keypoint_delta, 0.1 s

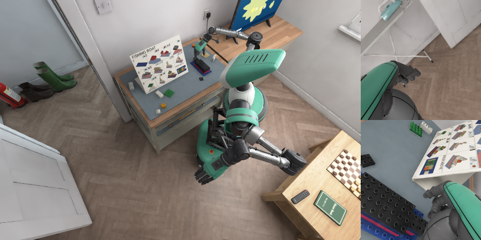R 201 964 1122, 1 100 2, -81 2 -59, 70, tips 15 -11 123, 15 105 124, 6 43 78, -10 40 66, -21 39 59. L 163 789 148, 0 100 -1, 87 0 49, 96, tips 15 12 123, 21 -106 124, 4 -106 125, -13 -107 122, -28 -104 102. Base. Camera 1054, 4 88 46, 100 -4 0

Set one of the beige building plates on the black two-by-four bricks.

R499500501496501497504500502t500503500i500500500m500500497r500500500l500500499 L500500500 B500500500
